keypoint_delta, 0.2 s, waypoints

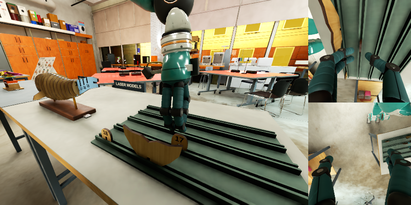R 368 -268 -172, 0 100 0, -75 0 66, 126, tips 0 -75 146, 12 74 147, -12 74 147. L 60 132 234, 11 99 -11, 50 4 86, 26, tips 0 22 145, 12 -21 146, -12 -21 146. Base. Head 41 20. Camera 1065, 0 34 94, 100 0 0

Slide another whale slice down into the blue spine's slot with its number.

L500517500496499495504501509t500496500i500504500m500504500 B500500500 E500500
